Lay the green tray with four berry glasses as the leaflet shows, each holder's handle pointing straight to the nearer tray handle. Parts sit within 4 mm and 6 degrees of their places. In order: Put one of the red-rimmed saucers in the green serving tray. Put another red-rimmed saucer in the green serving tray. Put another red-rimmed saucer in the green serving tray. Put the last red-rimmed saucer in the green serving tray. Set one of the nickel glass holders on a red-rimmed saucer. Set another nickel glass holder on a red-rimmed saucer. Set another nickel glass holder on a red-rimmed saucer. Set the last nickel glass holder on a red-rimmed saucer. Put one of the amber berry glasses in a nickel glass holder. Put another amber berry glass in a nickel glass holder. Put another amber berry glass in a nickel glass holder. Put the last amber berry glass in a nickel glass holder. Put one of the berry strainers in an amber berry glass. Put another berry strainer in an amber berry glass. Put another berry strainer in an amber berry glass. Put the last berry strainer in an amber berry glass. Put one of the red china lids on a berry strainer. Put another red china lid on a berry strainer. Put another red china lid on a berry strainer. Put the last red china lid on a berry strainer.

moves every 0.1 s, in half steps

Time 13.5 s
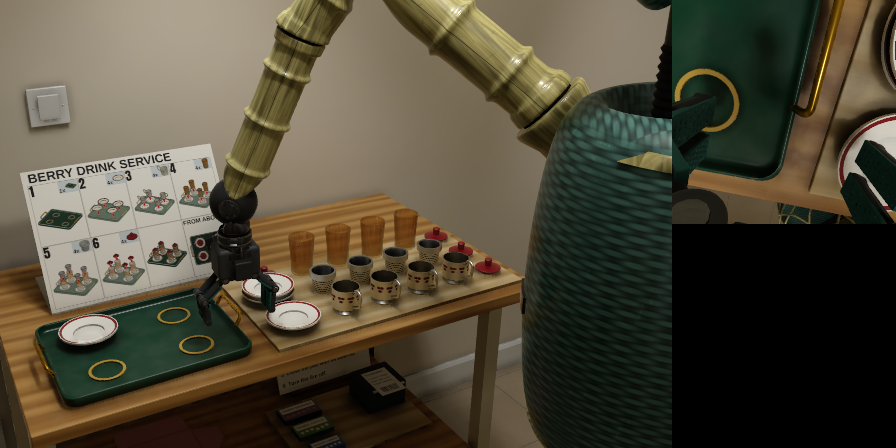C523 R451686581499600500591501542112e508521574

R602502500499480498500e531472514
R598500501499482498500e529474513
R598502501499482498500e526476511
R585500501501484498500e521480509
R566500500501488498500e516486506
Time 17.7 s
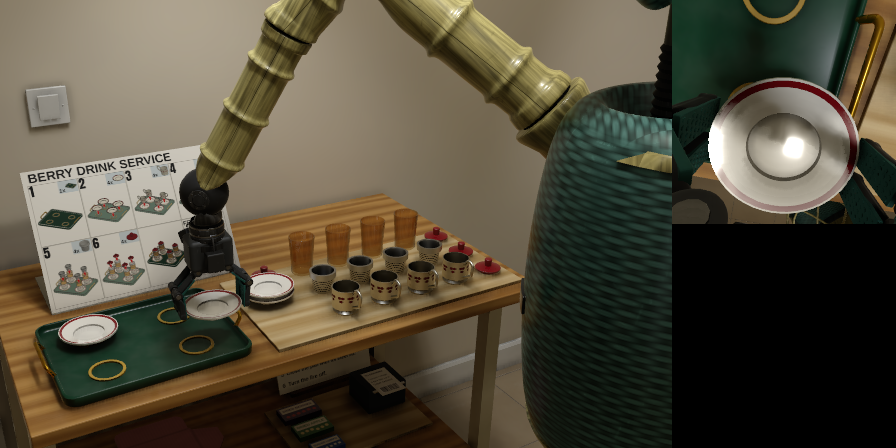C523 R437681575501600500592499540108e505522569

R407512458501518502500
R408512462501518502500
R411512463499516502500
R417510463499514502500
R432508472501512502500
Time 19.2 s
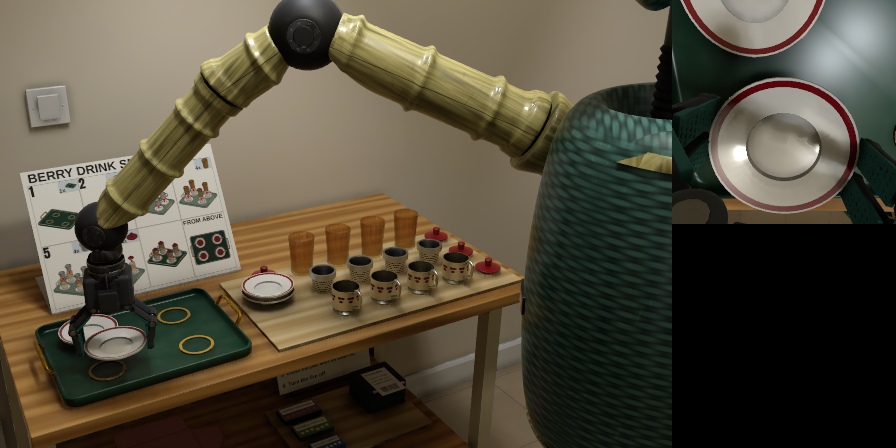C523 R398689554501600500598499522108e486548551

R470524475
R484526488
R495526495
R499520498
R499514498
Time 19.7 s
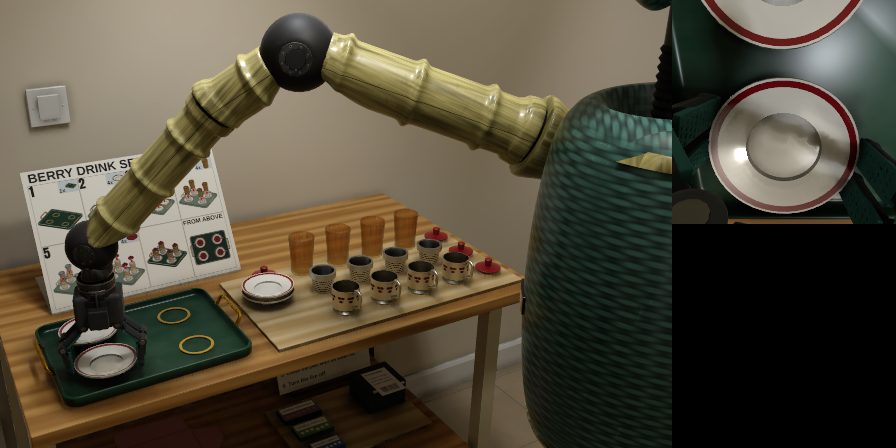C523 R394695552500600500598500522108e483555548

hold
hold
R500502500500500500510
hold
hold
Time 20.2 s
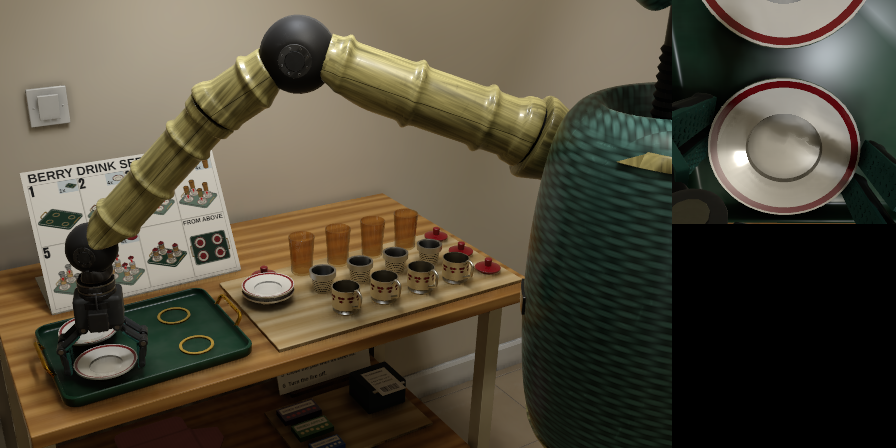C523 R394696552500600500598500522112e483556548

hold
R502496499
R502486499
R502474501
R508466506500498500500
R520464513500496500500
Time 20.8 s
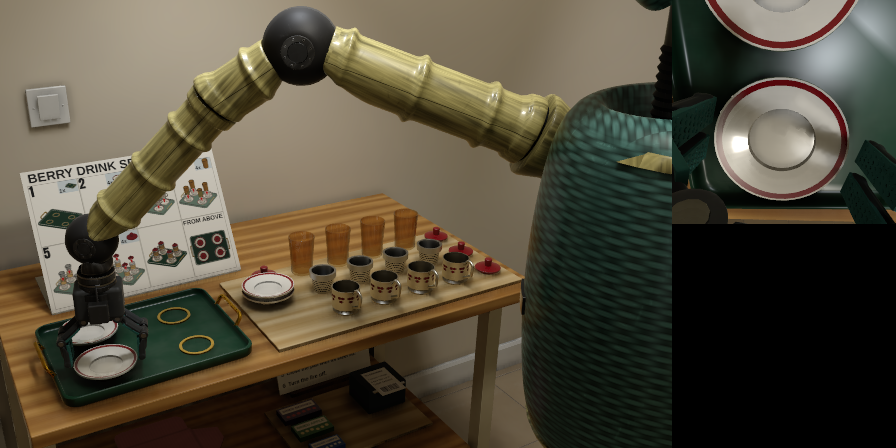C523 R395691552500600500597500523112e484552549

R544468529500492500500
R565474546500490500500
R577482557500488500500
R581492558499488498500
R581498558501486498500
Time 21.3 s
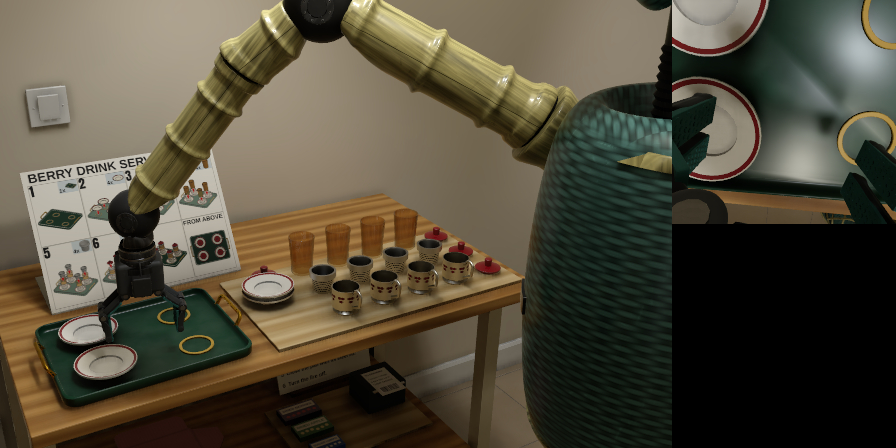C523 R412685565499600500595501532112e492537558

R580498556501486498500
R580496556499488498500e535464557
R581498560499488498500e538466560
R581498560500486500500e537470556
R581498560502486499500e538470554
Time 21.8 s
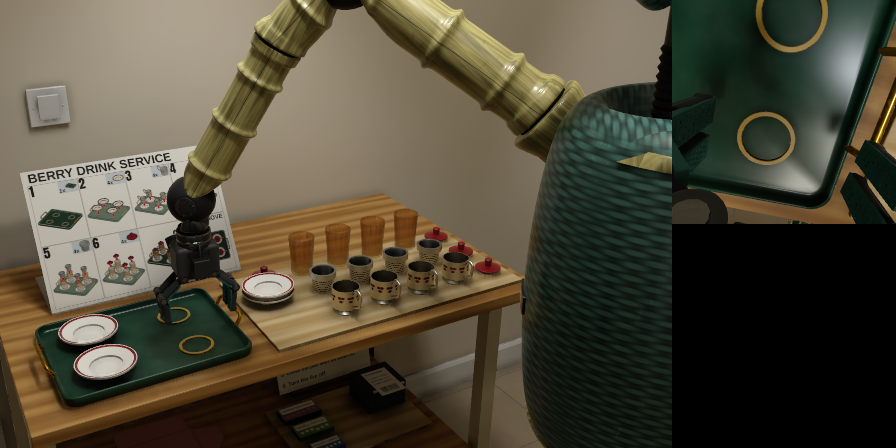C523 R434685581499600500590501544112e502527573

R580496556501488498500e538474552
R580496556499488498500e539476549
R581498558499488498500e541478551
R581498558501488498500
R580498556502488499500
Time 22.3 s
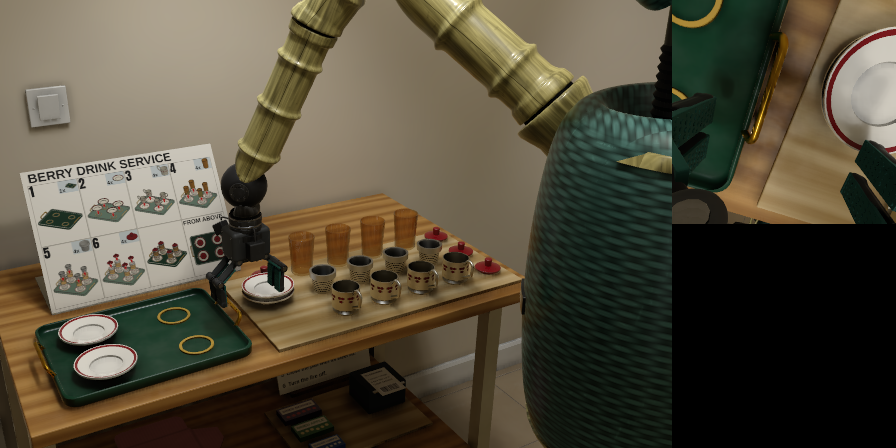C523 R457684597500600500584500555112e514521588

R575498553500488500500
R562498543499490498500
R544498531501492498500
R523500516
hold
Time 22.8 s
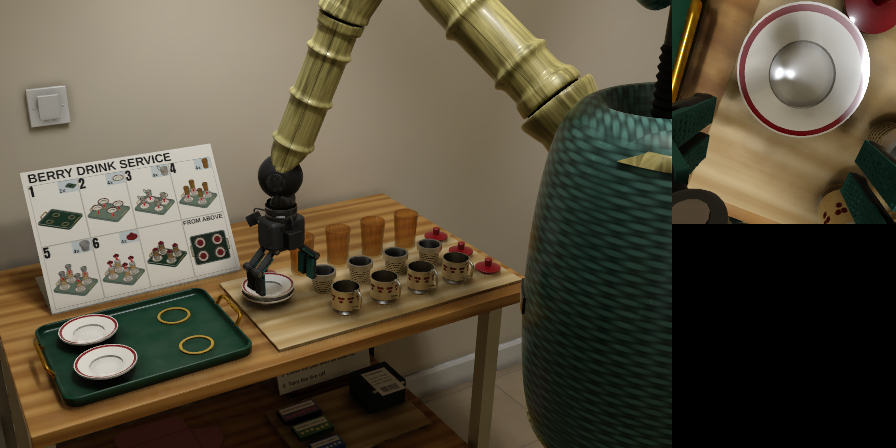C523 R471684608500600500579500562112e522517597

hold
R498510501
R497522505
R493528510
R486526516
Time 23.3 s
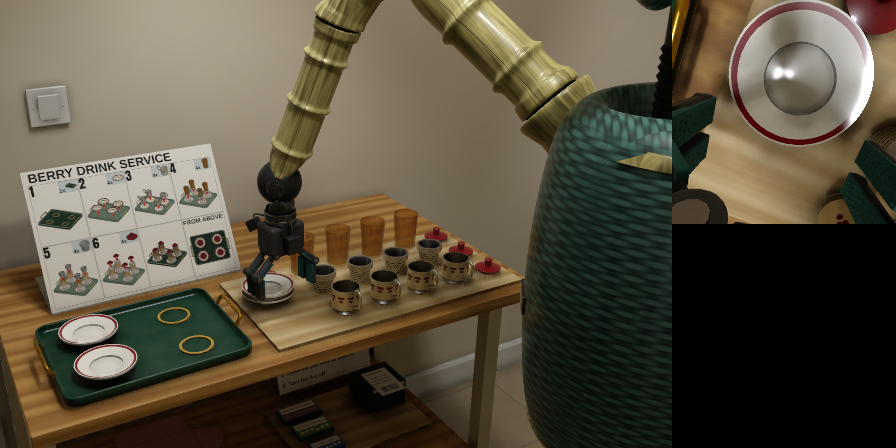C523 R470688609501600500579499562112e519521598

R478520525
R476516532
R474510534
R476506532
R485502521
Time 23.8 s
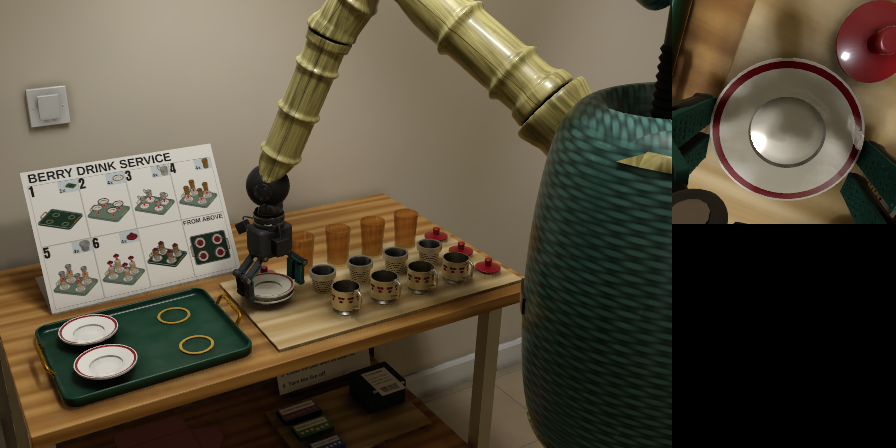C523 R464692617501600500579499562112e517527603

R491498511
hold
hold
R500500500500500500490
hold
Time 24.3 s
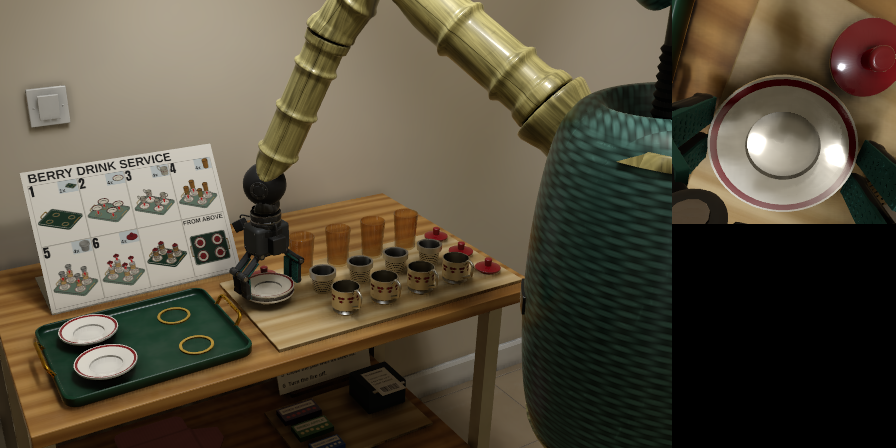C523 R462692619501600500579500561111e517528604

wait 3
R499500498500500500494
hold
hold
R500486500
R500470500e519480501
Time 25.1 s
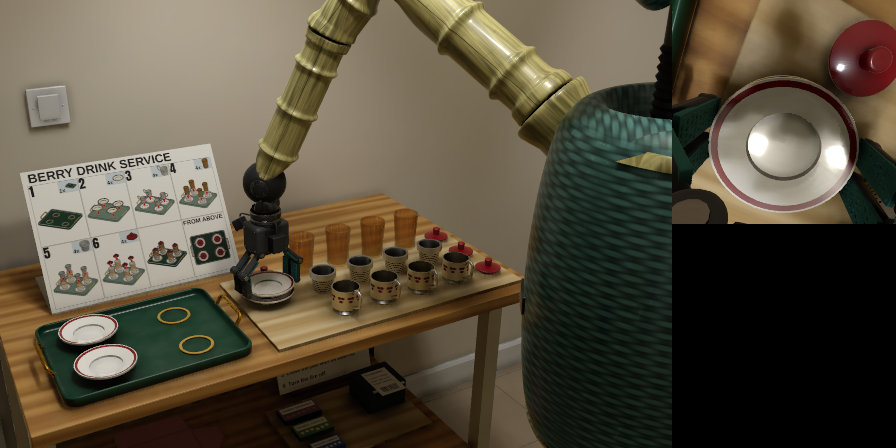C523 R462690619500600500579500561108e518527604

R495448497500502500500e526466497
R486434494500508500500e525460487
R464438489500518500500
R443456483500526500500
R430478480500530500500
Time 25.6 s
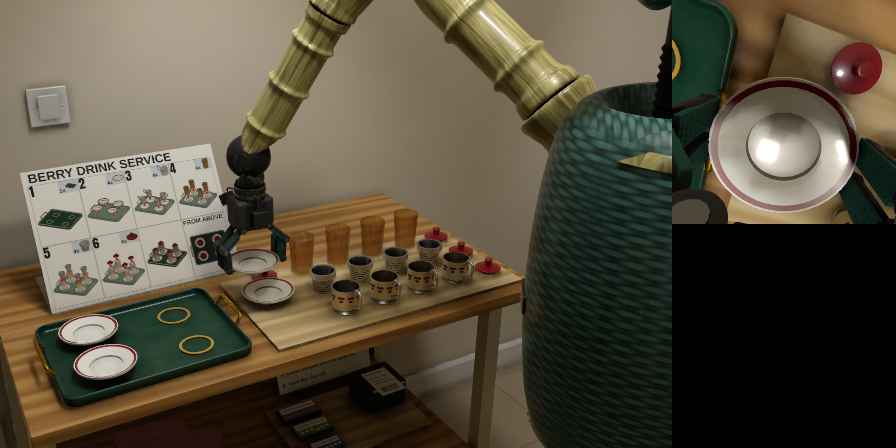C523 R455677617500600500586500551108e521520599

R424492480500532500500
R424502480500534500500
R426512481500534500500
R432522482501530502500
R442530485501526502500
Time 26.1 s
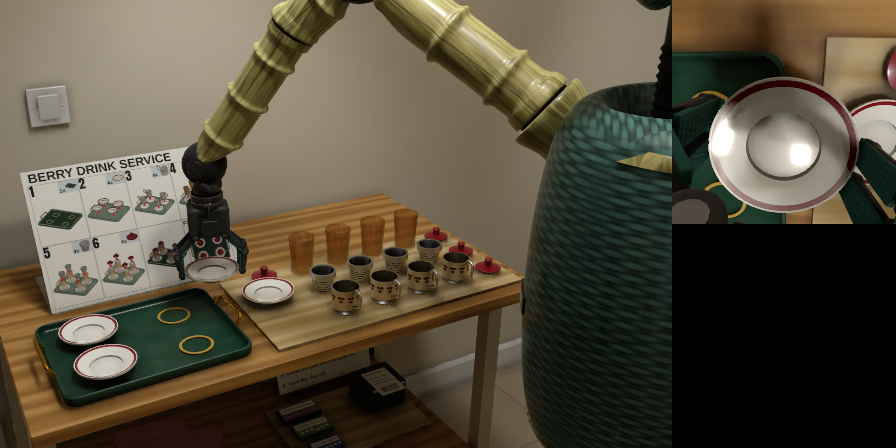C523 R433680611501600500598499520108e507528588

R464532491501518502500
R484528496
R498514499
R500502500
hold
hold
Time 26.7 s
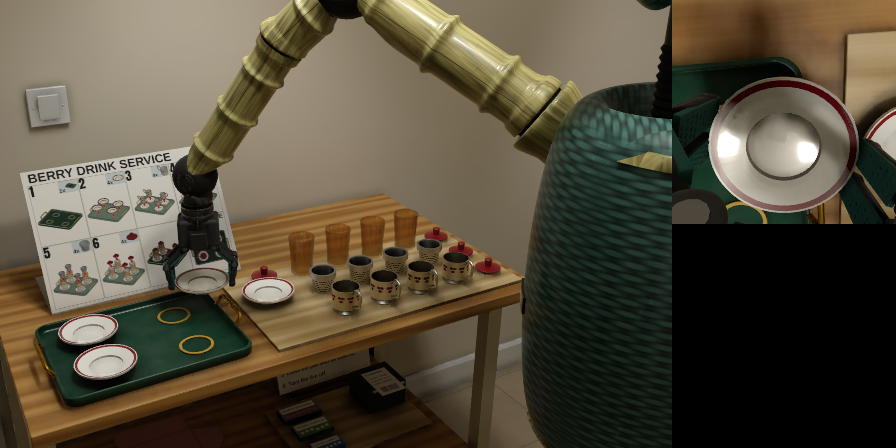C523 R429685610500600500599500514108e502534585

R497488497
R492480494
R481482485
R469494478e488510489
R456510471e479524485
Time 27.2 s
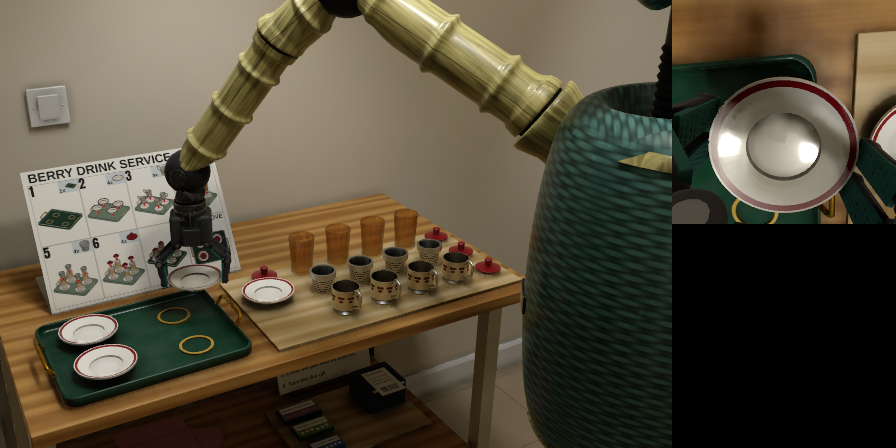C523 R425682607500600500599500514108e501534583

R451524466
R458534470
R471538479
R486540487
R495538495
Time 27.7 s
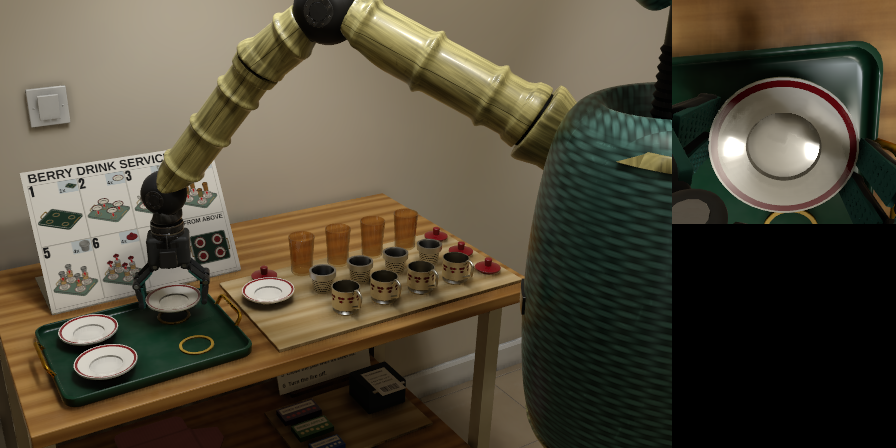C523 R416691601501600500599499514108e494544579

R498528499
R500516500
hold
hold
hold
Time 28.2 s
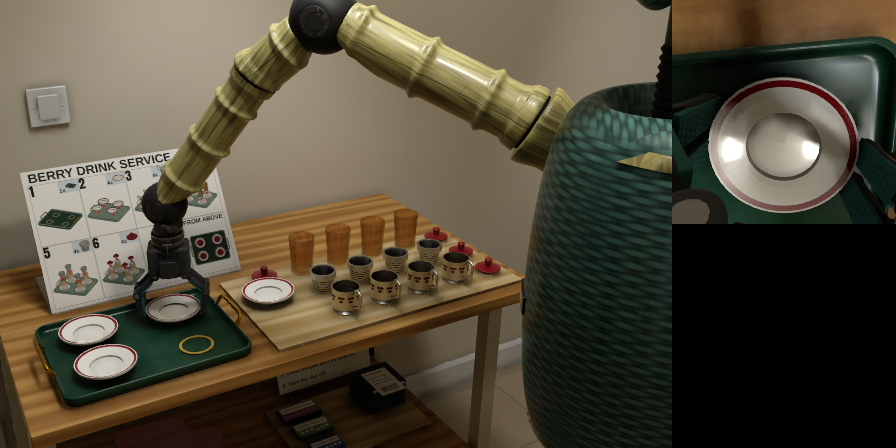C523 R416696601500600500599500514108e493547579

R499500498500502500510
hold
R499500498500500500500
R500500500
R500498500
R500486500
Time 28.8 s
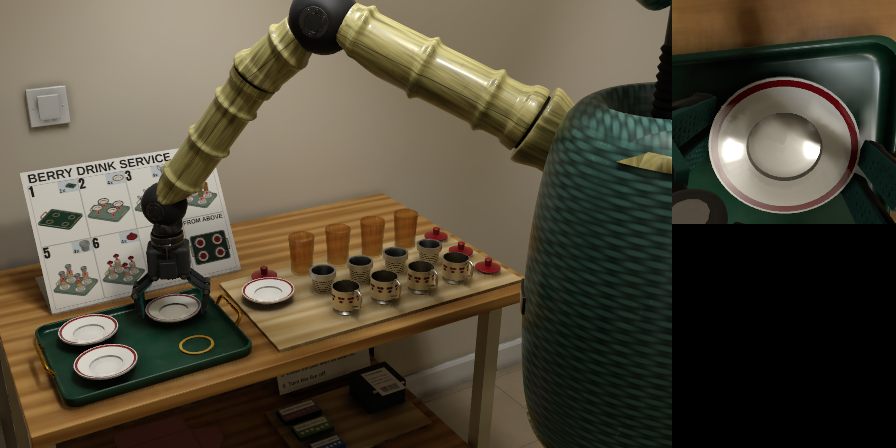C523 R416696601500600500599500514112e492547579

R502472499
R508462500500498500500
R519458501500494500500
R539462506500488500500
R564470507500484500500
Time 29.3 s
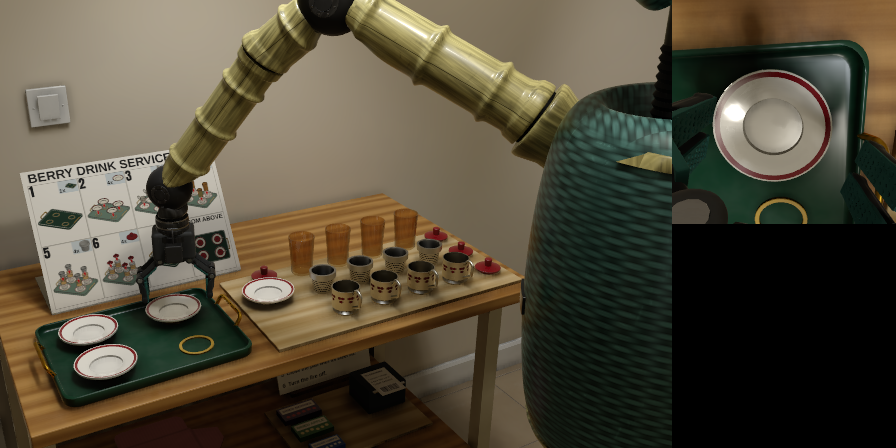C523 R420686601500600500598500519112e498538580

R581484508500480500500
R588496510499476498500e543458536
R591504512499476498500e542466538
R591506512499476498500e541468534
R593506511499474498500e538470533
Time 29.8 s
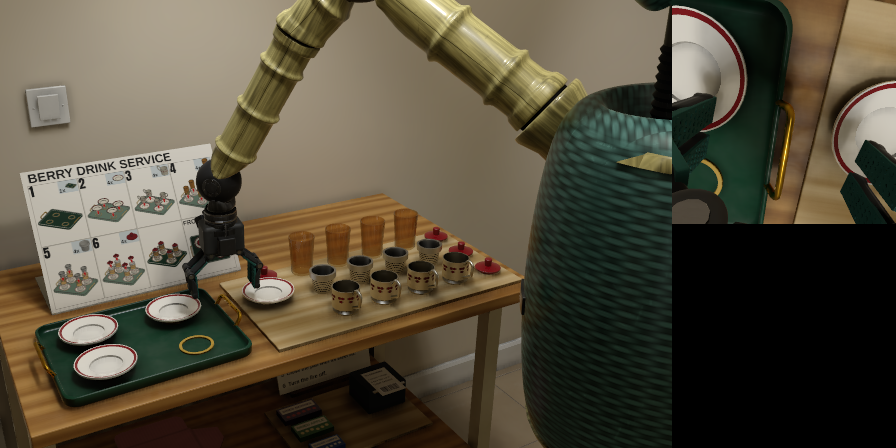C523 R444685604500600500592500539112e509527589

R592504509502474499500e538472531
R590506510502476499500e537476529
R584506510499478498500e535480528
R569504509499482498500
R554502506499486498500
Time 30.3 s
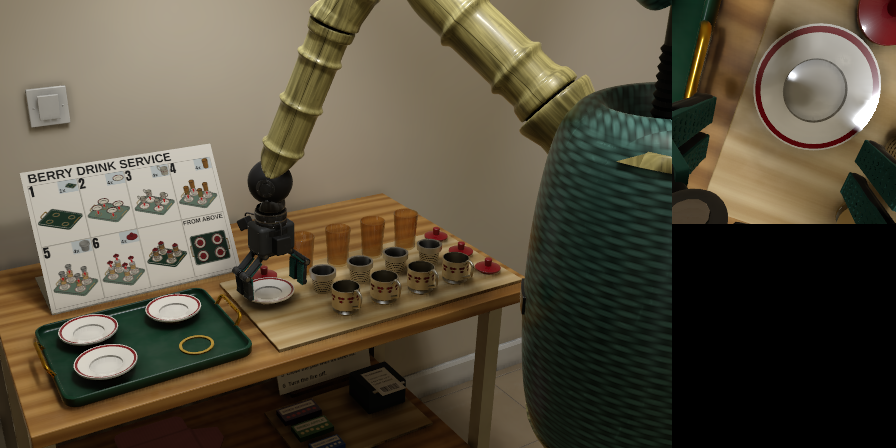C523 R465686607499600500582501558112e519520597

R528500503
R508500500
hold
hold
R499512502
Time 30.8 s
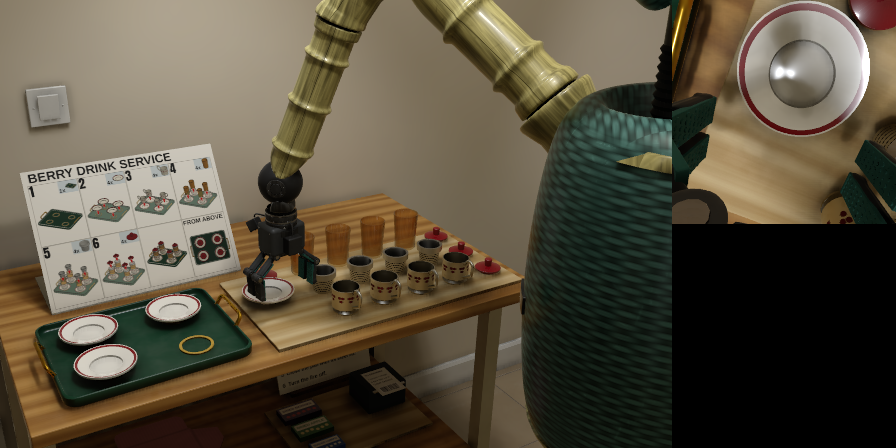C523 R471687608500600500579500561112e520520598

R497522505
R491528511
R486526516
R480522526
R474516534
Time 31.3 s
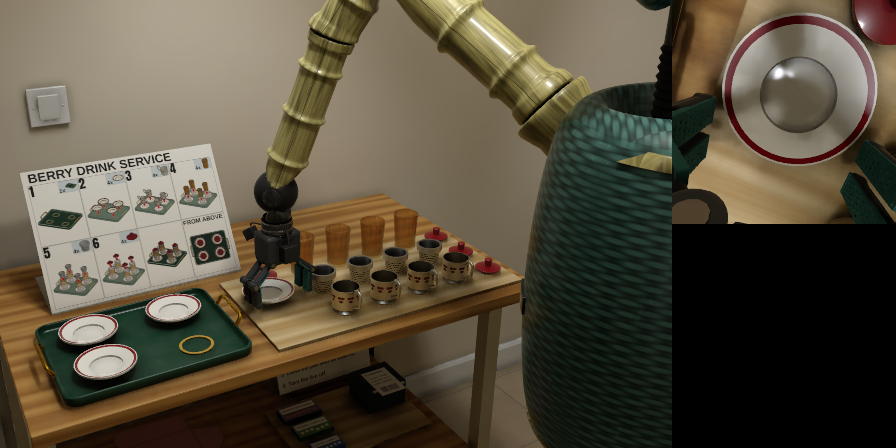C523 R468693612500600500579500561112e517526601

R474512534
R477506529
R485500521
R493498510
hold
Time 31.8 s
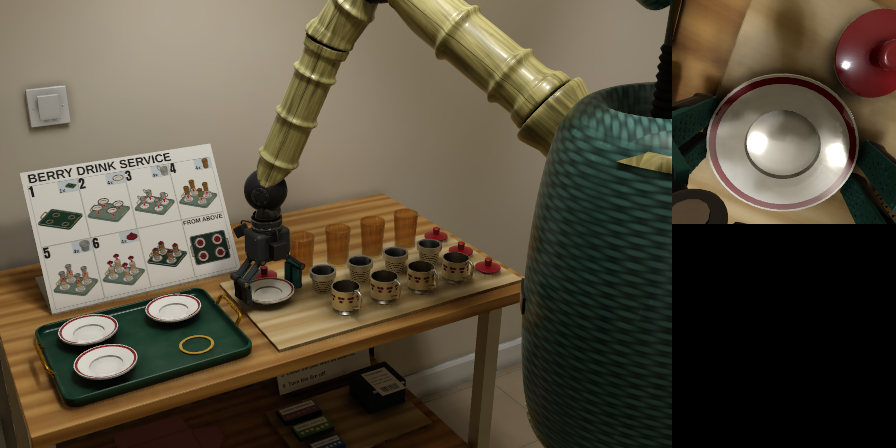C523 R463695619500600499579500561112e516530605

R498498501
R500498500500498500490
hold
R499500498
hold
hold
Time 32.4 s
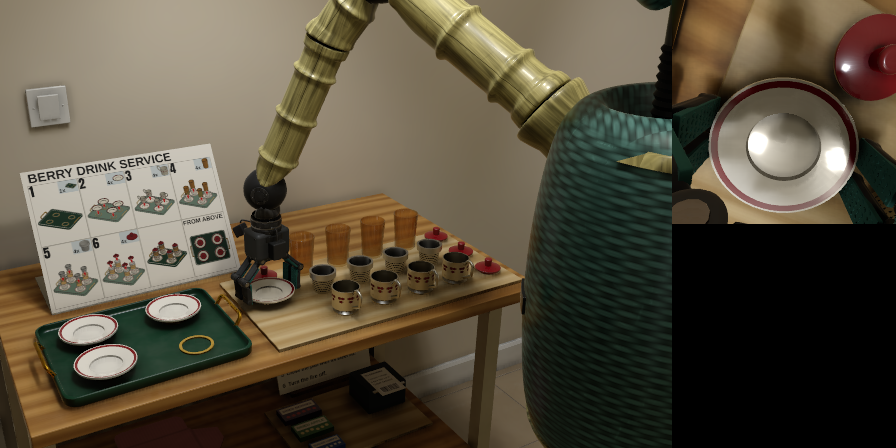C523 R462695619500600499579500562108e516530606

R499502498502500499494
hold
hold
R499488498
R498472494
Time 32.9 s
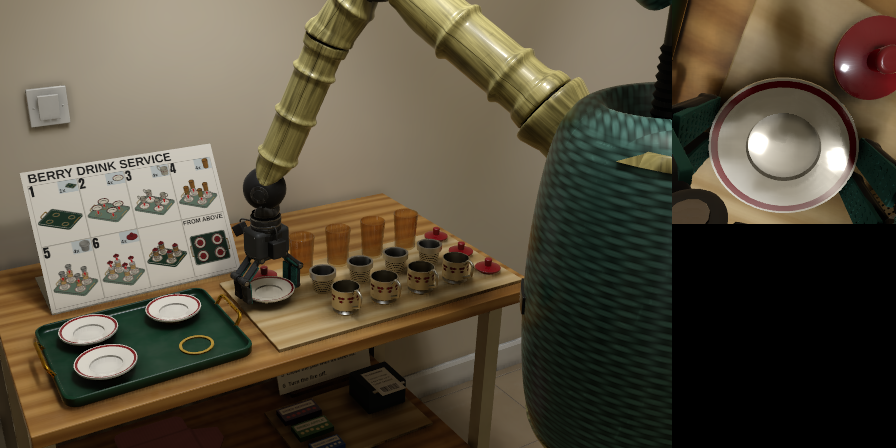C523 R462694619500600500579500562108e516529604

R490450486
R480436474
R470438459e513464473
R457450444e500474465
R448466436e485486454
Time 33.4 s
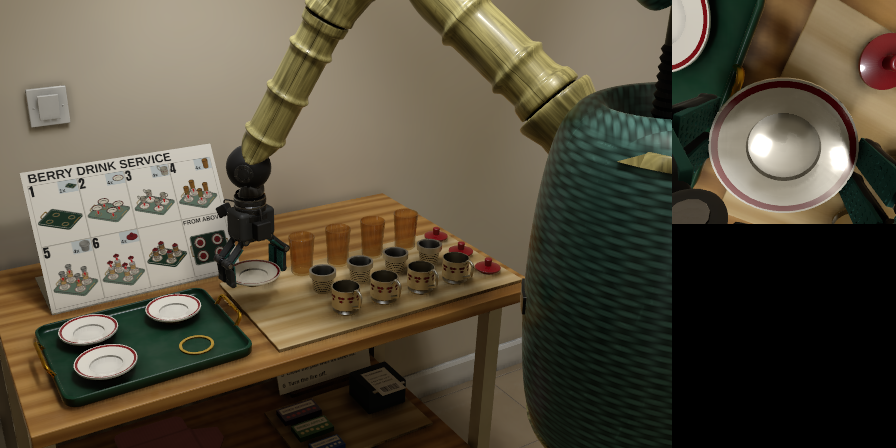C523 R454679608500600501579499562108e519521597

R445476430498500501500e476494451
R444490428e470502452
R447500430e465512456
R457516444e465520464
R467526457e468524476
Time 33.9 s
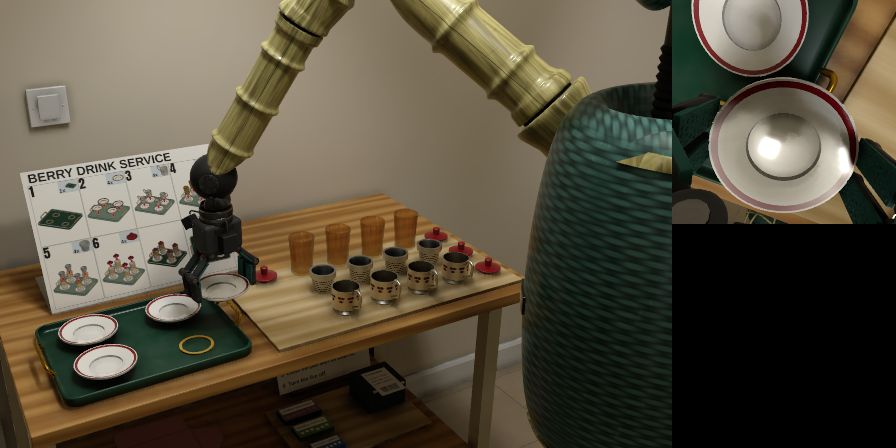C523 R442679592501600500579499562108e510522584

R480532474e474526489
R490530488e481522497
R497516497e492512500
R499504498e498504501
hold
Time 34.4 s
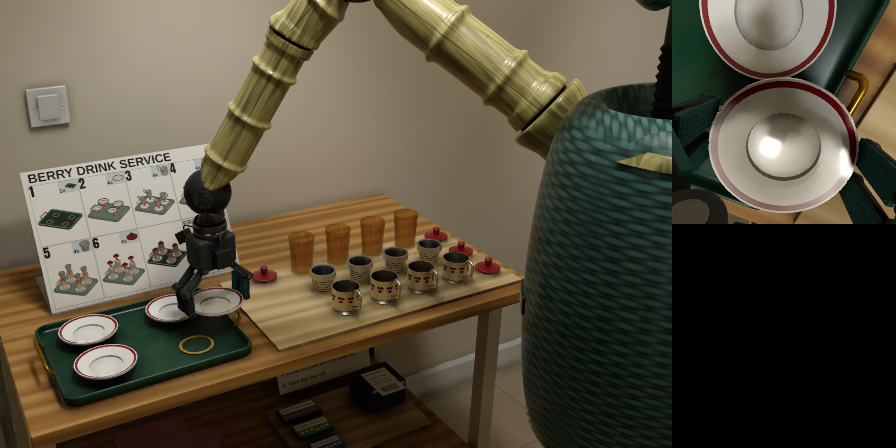C523 R439685588500600500579500562108e506527582

hold
R499490496
R495482491
R490484478
R483494463
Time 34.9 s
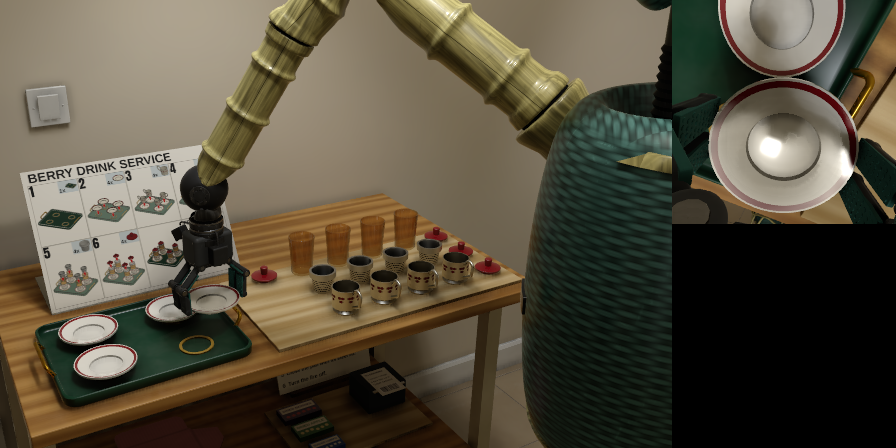C523 R437682585500600500579500562108e506525580

R478512452
R475526449
R477534455
R482536468
R493538481
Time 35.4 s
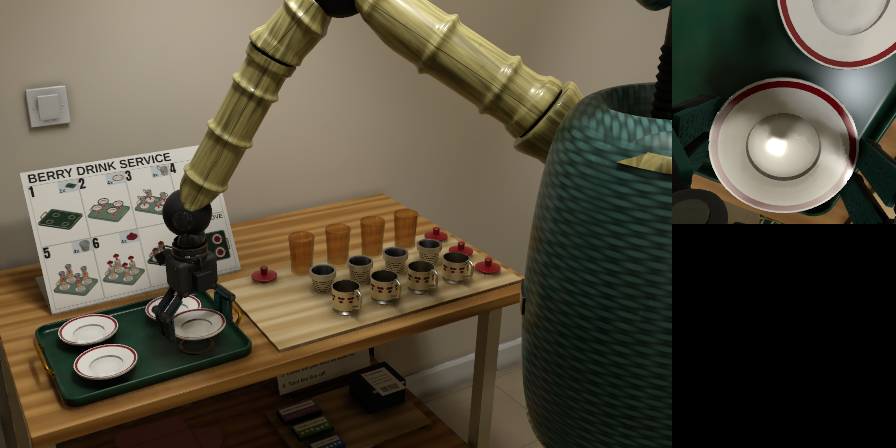C523 R431690574501600500579500562108e499531572

R497536490
R499524496
R500514500
R500506500
hold
hold
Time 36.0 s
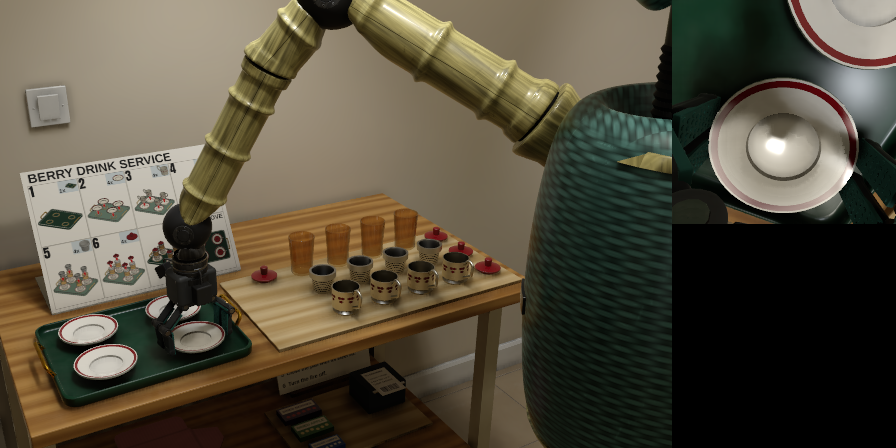C523 R431695573500600500579500562108e496536571

R500500500500500500510
hold
hold
hold
R502498499
R502486499
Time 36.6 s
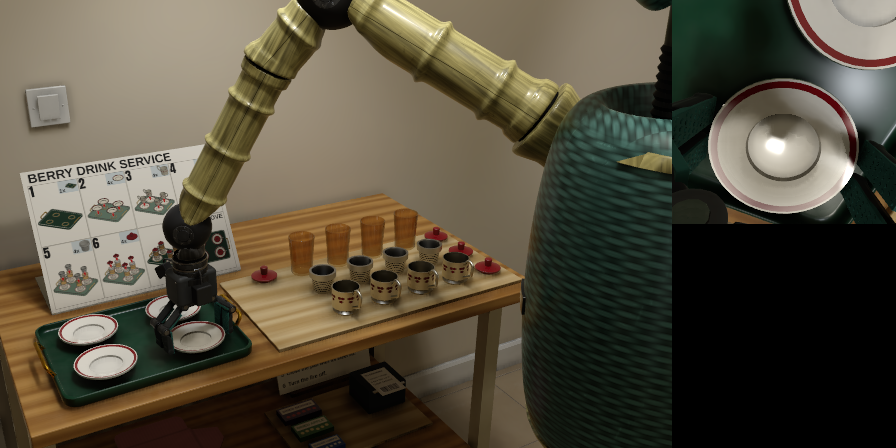C523 R431695573500600500579500562112e496536571

R504470501e515478502
R512448505e527460507
R524432510500502500500e540444508
R540428518e549436511
R557436525500504500492e555438518
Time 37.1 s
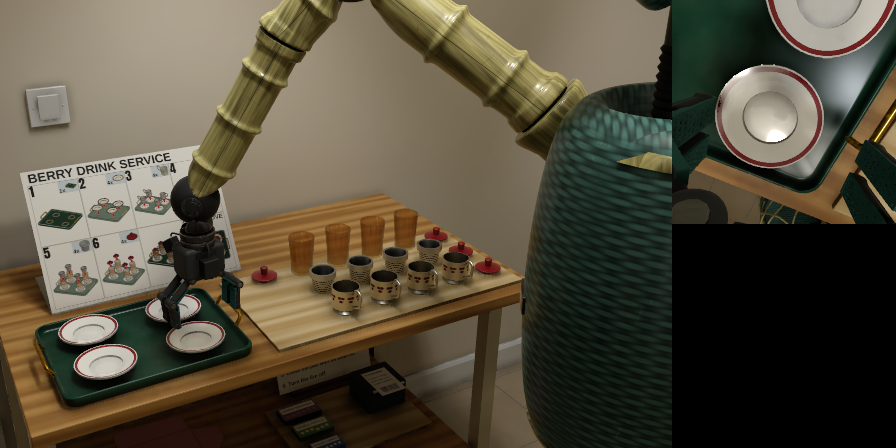C523 R437681575500600500579500561112e505524573

R569452532e556444522
R579466536499504498485e553450525
R584476539501504498500e549458526
R584484539501504498490e546464524
R586492540499506498500
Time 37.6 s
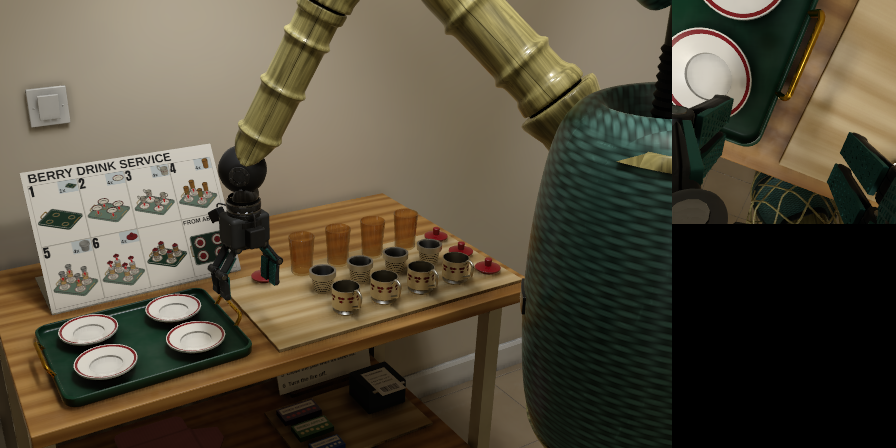C523 R458672585500600500582500558087e519511579

R588496539500506500491
R588498539500504500500
R586498540499504498500
R584498541501504498500
R586504540501504498500
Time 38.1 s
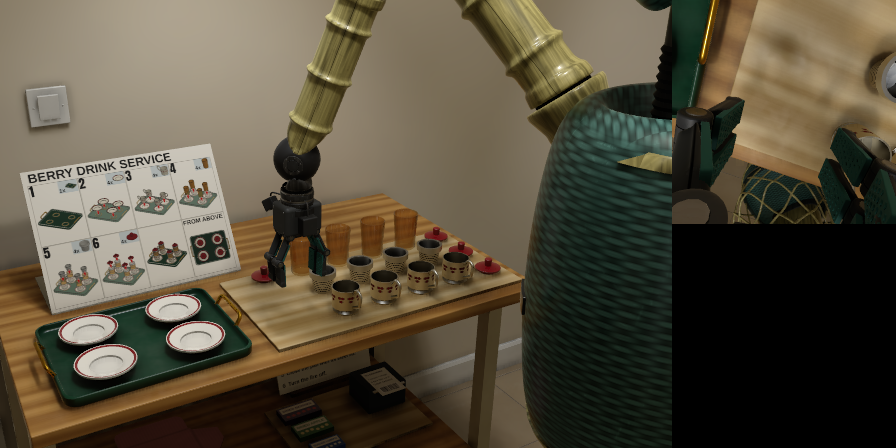C523 R482671597500600500584500554078e531504587

R581508537500504500500
R579514536500504500500
R562518528
R540518518501502498500
R521512509
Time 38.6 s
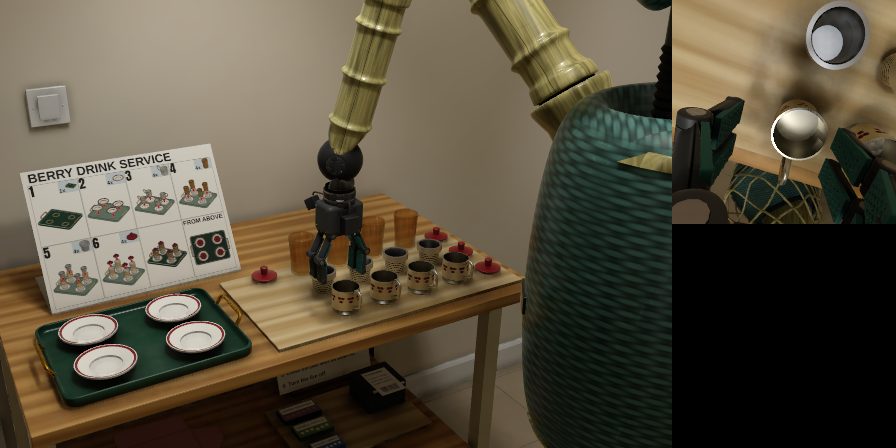C523 R500675606499600500586501552078e537503595

hold
hold
hold
R504510501
R509520504
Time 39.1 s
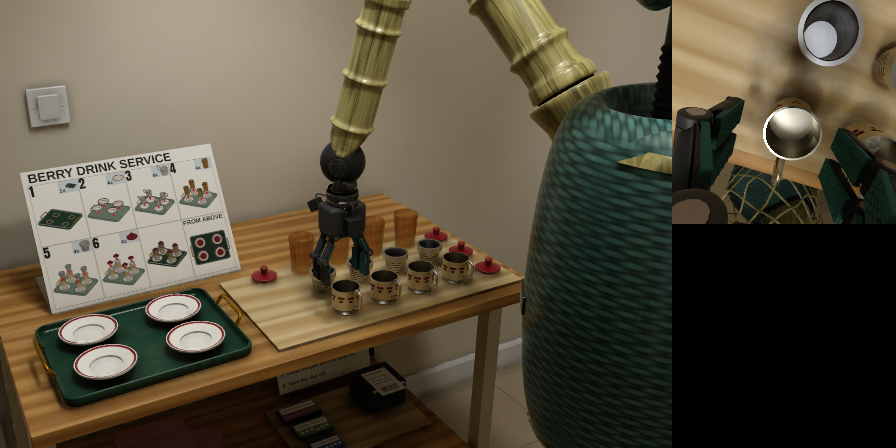C523 R501676606500600500586500551078e536504595

R512528505
R511532503
R506530500
R502524499
R502518499
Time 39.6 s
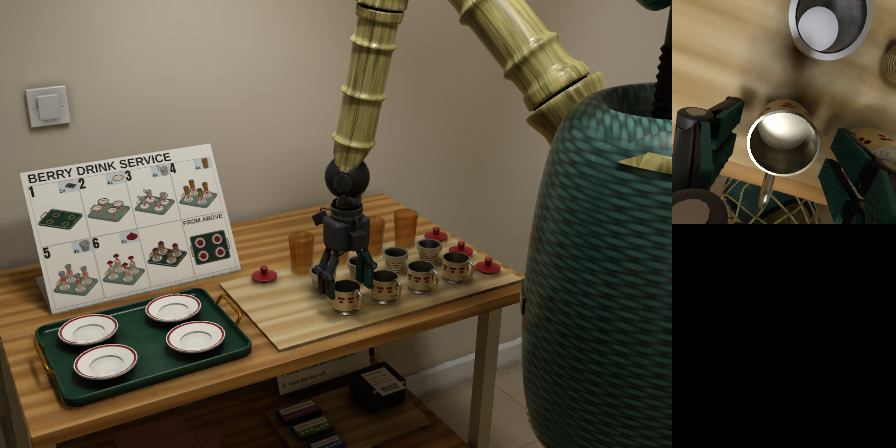C523 R503684607500600500586500551078e531510597

R500512500
hold
hold
R499500498500500500473
hold
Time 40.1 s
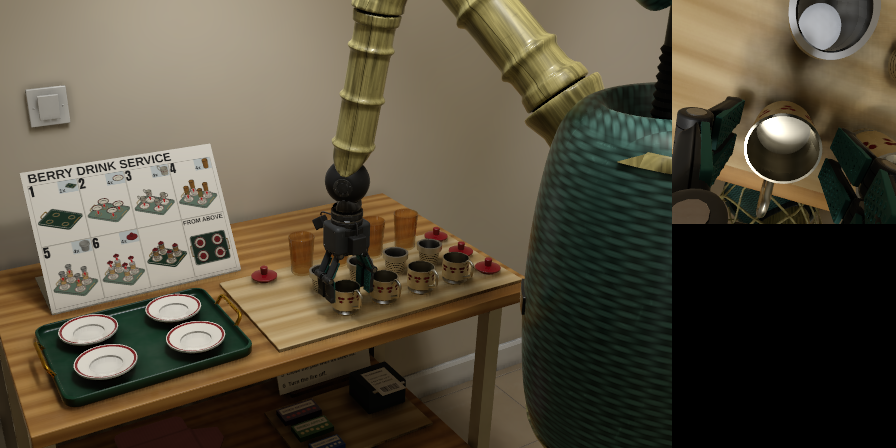C523 R503686607500600500586500551074e529511597

R500500500
hold
hold
R500500500500500500494
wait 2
R499486498
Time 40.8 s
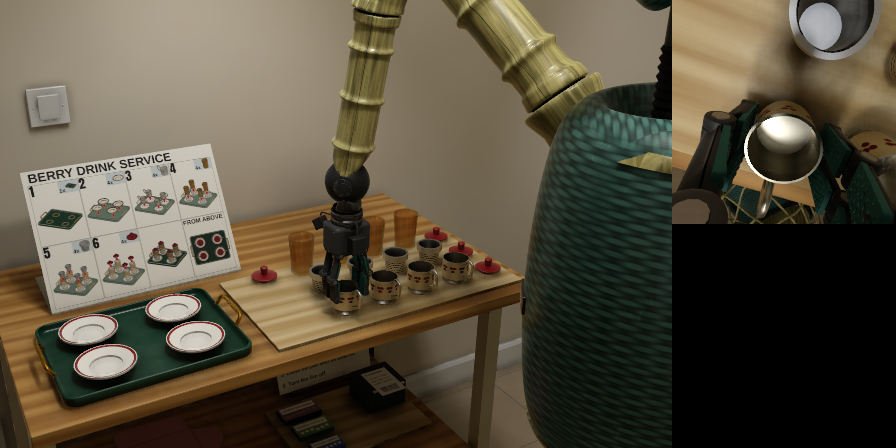C523 R503686607500600500586500551057e529511598

R493472498500502500500
R477454494500510500500
R457442489500516500500
R433448484500524500500e507474467
R415460480500532500500e487490462
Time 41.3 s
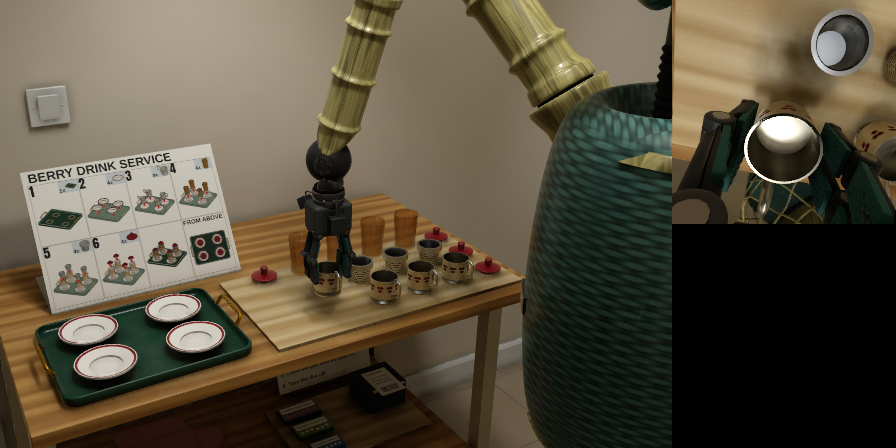C523 R492673604500600500593500538057e534504591

R405474481500534500500e470502459
R405484479500534500500
R407492479500534500500
R405494479499536502500
R405496479499536502500
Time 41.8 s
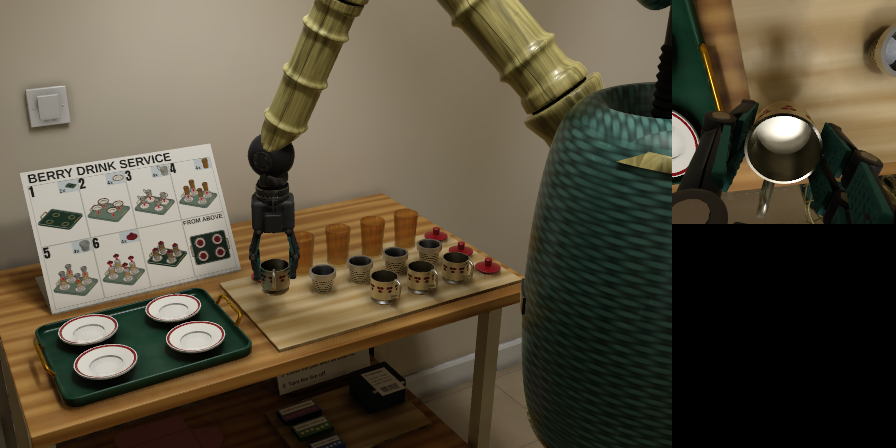C523 R465670598501600500600499504057e522507579

R407496481501534502500
R405496481501534502500
R405498479501534502500e453534457
R407498479501534502500e455536459
R405496479501536502500e456538456
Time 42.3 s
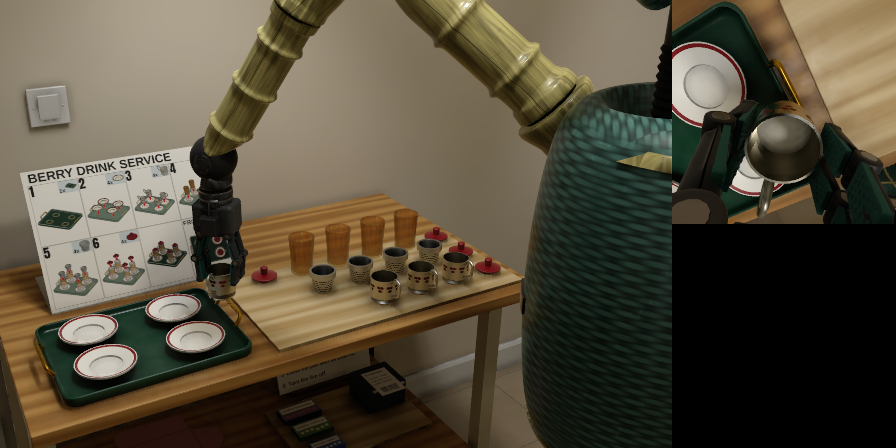C523 R439670593501600500596500471057e509516566

R405496479500536500500e454542455
R407498481501534502500e456544456
R405498481501534502500
R407496481501534502500
R405496479501536502500
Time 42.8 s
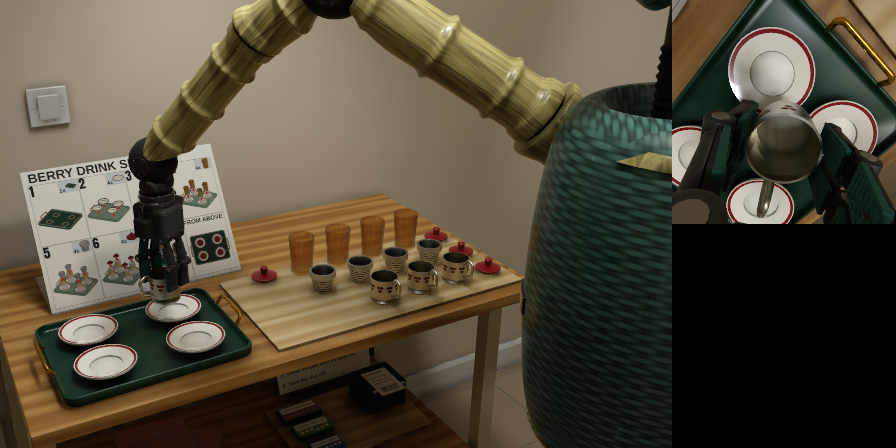C523 R413669587501600500581499441057e497529553

R405500479501536502500
R405504479501534502500
R407508481501534502500
R410516482501534502500
R416524482501530502500
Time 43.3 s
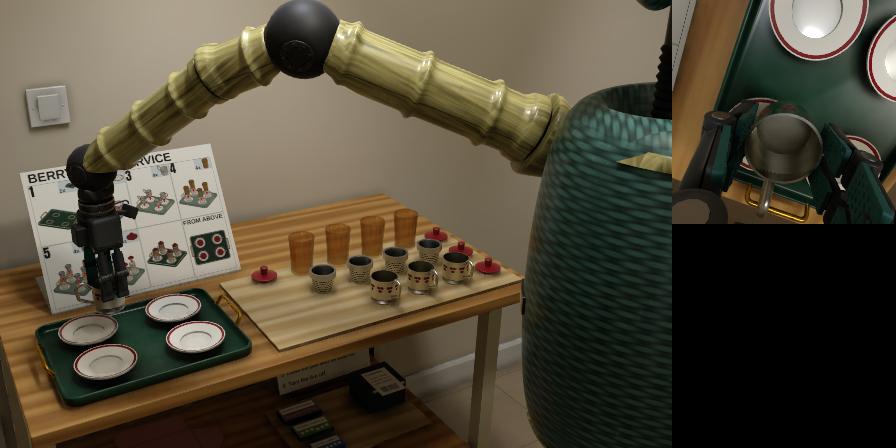C523 R387672581501600500558499418057e485550546

R434530487501518502500
R459528493
R483516499
hold
hold
